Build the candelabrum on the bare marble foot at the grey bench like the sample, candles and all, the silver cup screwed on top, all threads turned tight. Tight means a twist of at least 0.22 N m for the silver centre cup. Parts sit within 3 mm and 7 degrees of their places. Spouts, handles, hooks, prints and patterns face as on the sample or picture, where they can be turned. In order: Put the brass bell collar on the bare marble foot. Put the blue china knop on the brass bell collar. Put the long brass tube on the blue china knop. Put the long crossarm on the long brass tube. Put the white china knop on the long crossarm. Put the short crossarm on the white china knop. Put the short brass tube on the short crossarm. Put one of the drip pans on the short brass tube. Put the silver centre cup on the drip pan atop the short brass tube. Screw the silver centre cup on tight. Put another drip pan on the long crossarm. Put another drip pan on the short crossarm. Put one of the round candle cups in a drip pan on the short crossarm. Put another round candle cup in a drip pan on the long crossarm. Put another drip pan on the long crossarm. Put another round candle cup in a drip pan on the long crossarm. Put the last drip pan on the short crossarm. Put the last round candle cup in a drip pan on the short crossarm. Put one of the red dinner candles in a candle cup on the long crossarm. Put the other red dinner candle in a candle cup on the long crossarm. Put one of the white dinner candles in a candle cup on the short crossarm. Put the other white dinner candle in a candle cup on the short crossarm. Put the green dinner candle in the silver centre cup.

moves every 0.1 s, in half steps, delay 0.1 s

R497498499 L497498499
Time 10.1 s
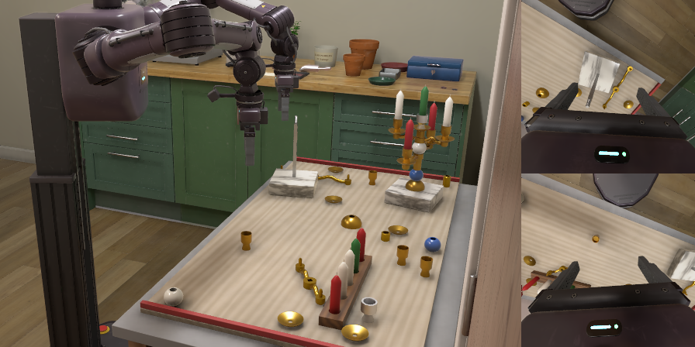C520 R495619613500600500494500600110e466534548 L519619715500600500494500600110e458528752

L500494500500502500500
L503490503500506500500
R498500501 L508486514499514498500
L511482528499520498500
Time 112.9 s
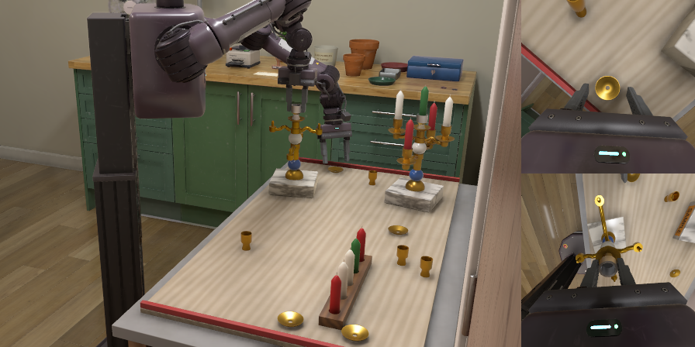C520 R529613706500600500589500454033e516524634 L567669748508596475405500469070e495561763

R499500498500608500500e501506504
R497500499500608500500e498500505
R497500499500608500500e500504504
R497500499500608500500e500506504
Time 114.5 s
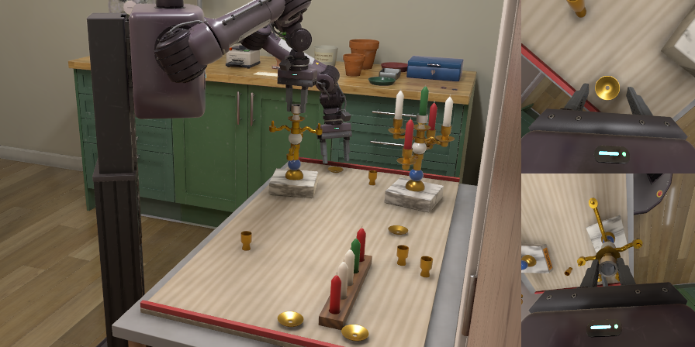C520 R529613706500600500425500566033e517525634 L567669748509596475405500469070e495561763

R500500500500602500500e509520501
R500500500502564499500
hold
hold
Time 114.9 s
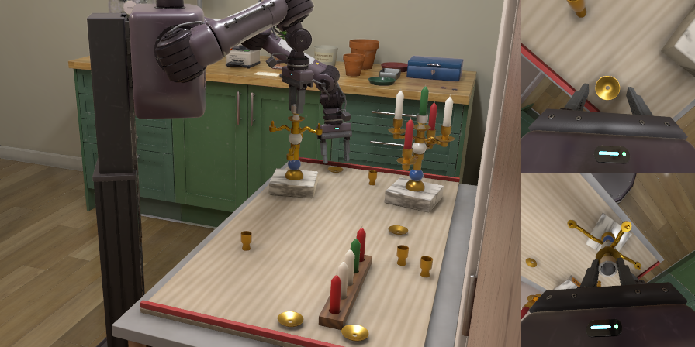C520 R529613706500600500455500589033e518527634 L567669748509596475405500469070e495561763

hold
R499498498500500500500
hold
hold
hold
R499498496
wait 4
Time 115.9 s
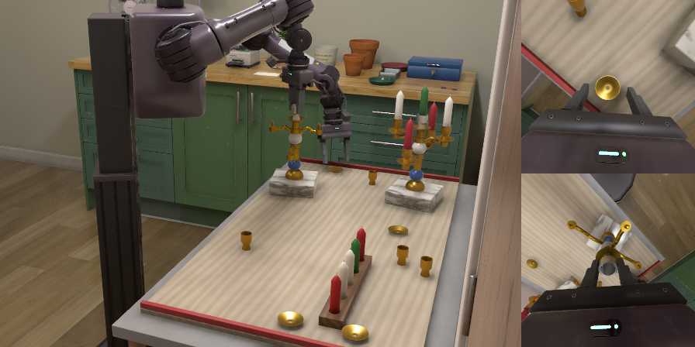C520 R529613706500600500455500589033e518527634 L567669748508596475405500469070e495561763

hold
hold
hold
R499498496500500500513
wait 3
R497500497500494500500
R497500499502458499500
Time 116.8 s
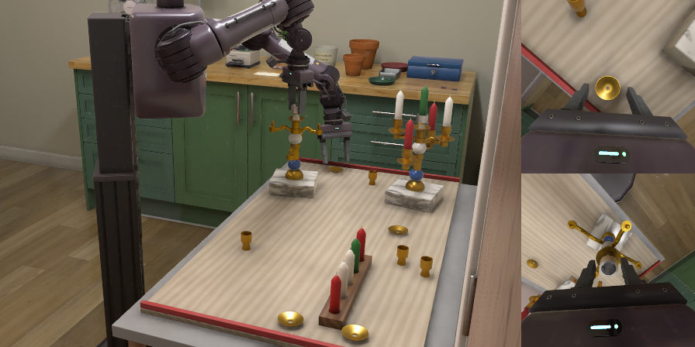C520 R529613706500600499454500589046e518527634 L567669748508596475405500469070e495561763

R498500501502416499500
R499500498500398500500e483476511
R497500497500394500500
R497498499500392500500
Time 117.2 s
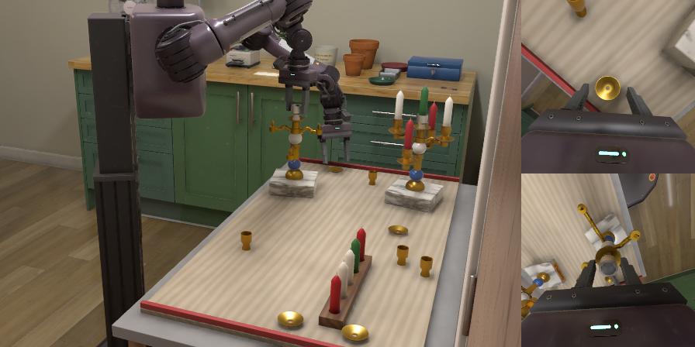C520 R530614706500600500411500546046e515522634 L567669748508596475405500469070e495561763

R499498496500392500500e478472509
R499498496502392499500
R499498496502392499500
R499498496500392500500e473476515
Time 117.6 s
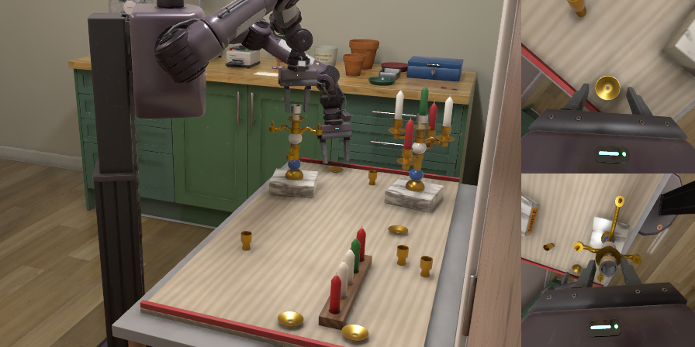C520 R529614706500600500406500466046e511516636 L567669748508596475405500469070e495561763

R497498499500392500500
R497498499500392500500e485488510
R499498496500392500500e498500505
R499500496502394499500e503506503
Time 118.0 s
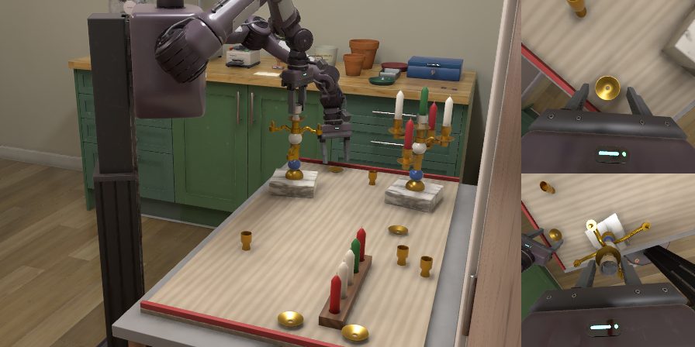C520 R529614706500600499462499408046e507512637 L567669748509596475405500469070e495561763

R499500496502394499500e501504504
R497498497500392500500e501504504
R497498499500392500500e500504506
R497498499500392500500e500504504
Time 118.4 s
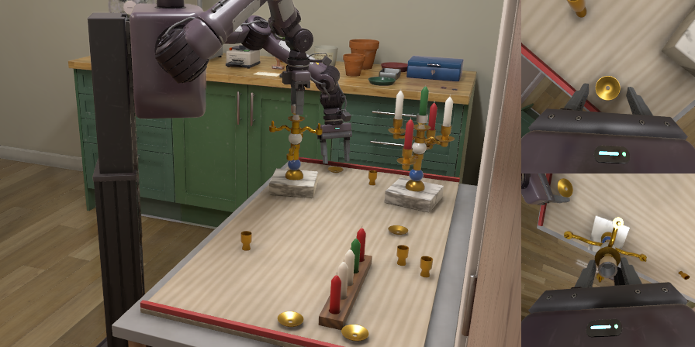C520 R530614706500600500541500409046e507512637 L567669748508596475405500469070e495561763

R499498496500392500500e500504504
R497498497500392500500e501504504
R497498497500392500500e503506503
R497500497500392500500e501506504
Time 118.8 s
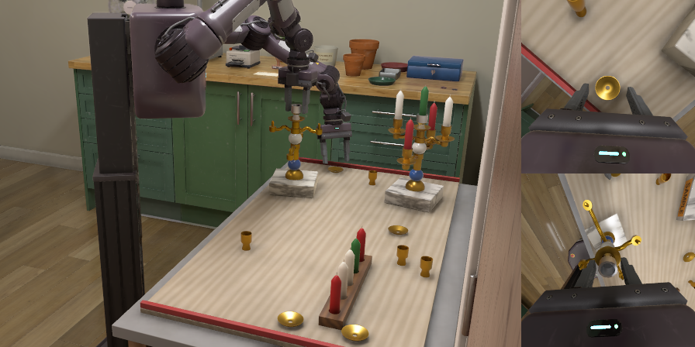C520 R529614706500600500598500478046e507512637 L567669748508596475405500469070e495561763

R499500498500392500500e501506504
R499498498500392500500e500502504
R499498496501392502500e500502504
R499498496500392500500e500504504
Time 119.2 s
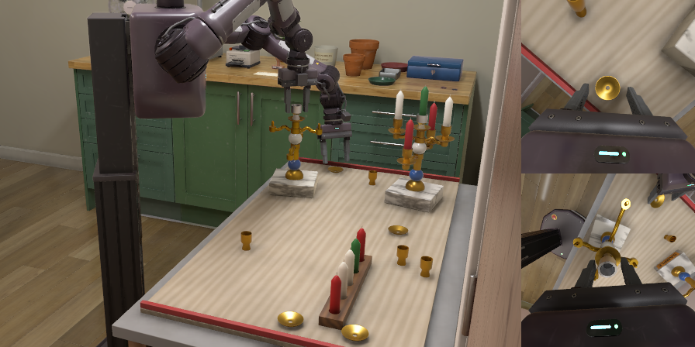C520 R530614706500600500588500548046e507512637 L567669748508596475405500469070e495561763

R497498497500392500500e501506504
R497498497500392500500e501506504
R499498498500398500500e505508502
R499498498500434500500
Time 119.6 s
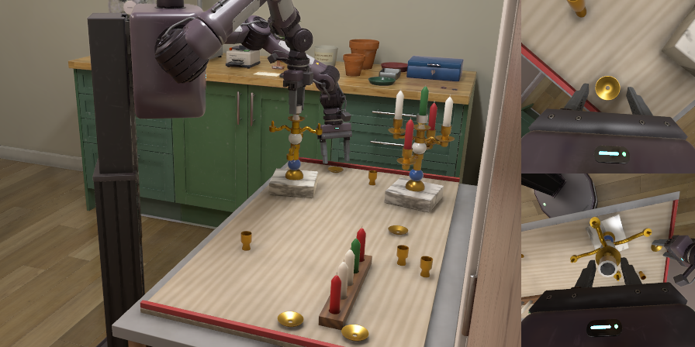C520 R530614706500600500525500597046e507512637 L567669748508596475405500469070e495561763

R497500497500476500500
R497500497500496500500
R497498497500500500477
R499498496
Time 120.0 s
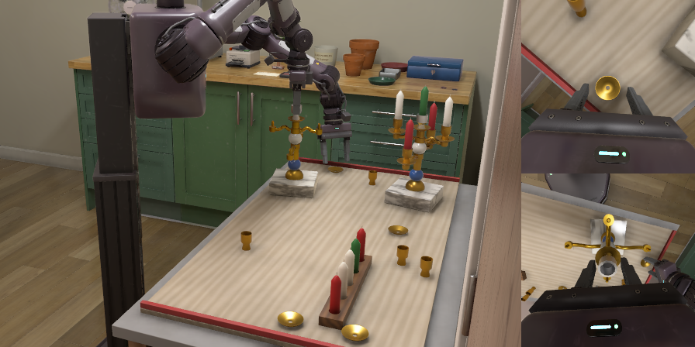C520 R529614706500600500505500600046e507512637 L567669748508596475405500469070e495561763

hold
hold
hold
hold
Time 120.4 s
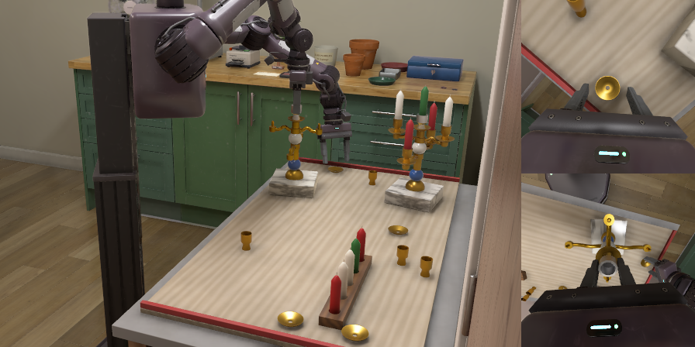C520 R530614706500600500505500600033e507512637 L567669748508596475405500469070e495561763

R497498499500504500500
R497498499500538500500
R497498499502580499500
R497498499502600499500
R497498499500602500500
